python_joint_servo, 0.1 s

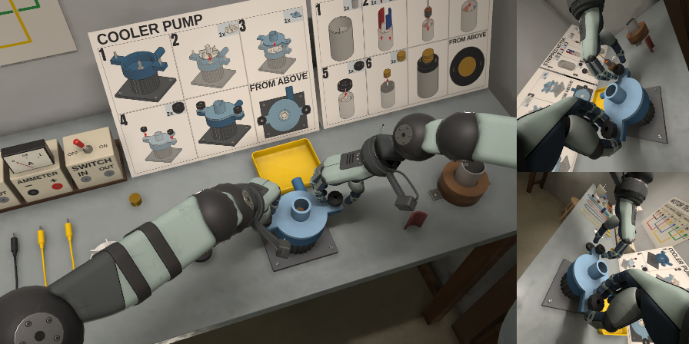R joints 133 21 47 99 18 -25 -64, 503 -13 120, -1 -1 -100, 37 93 -1, 32, tips 13 17 104, 18 61 105, 3 61 105, -10 62 102. L joints 139 40 50 119 38 -4 -46, 486 119 119, 1 0 -100, -81 59 0, 32, tips 13 -17 105, 18 -61 106, 3 -62 105, -10 -61 102. Torso joints 630. Base. Camera 83 206 863, 55 -11 -83, -19 -98 0
right.servo_j([2.315, 0.365, 0.826, 1.735, 0.322, -0.433, -1.125])
right.gripper.move(0.032)
right.move_thumb(0.013, 0.017, 0.104)
right.move_index(0.018, 0.061, 0.105)
right.move_middle(0.003, 0.061, 0.105)
right.move_ring(-0.010, 0.062, 0.102)
left.servo_j([2.419, 0.690, 0.869, 2.073, 0.670, -0.062, -0.797])
left.gripper.move(0.032)
left.move_thumb(0.013, -0.017, 0.105)
left.move_index(0.018, -0.061, 0.106)
left.move_middle(0.003, -0.062, 0.105)
left.move_ring(-0.010, -0.061, 0.102)
torso.move(0.630)
base.move(0.000, 0.000, 0.000)

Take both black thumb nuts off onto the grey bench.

right.servo_j([2.366, 0.343, 0.853, 1.850, 0.450, -0.193, -0.789])
right.move_thumb(0.013, 0.016, 0.104)
left.servo_j([2.377, 0.724, 0.841, 1.959, 0.544, -0.297, -1.171])
left.move_thumb(0.013, -0.018, 0.105)
left.move_index(0.018, -0.061, 0.105)
left.move_middle(0.004, -0.061, 0.105)
base.move(0.000, 0.000, -0.001)
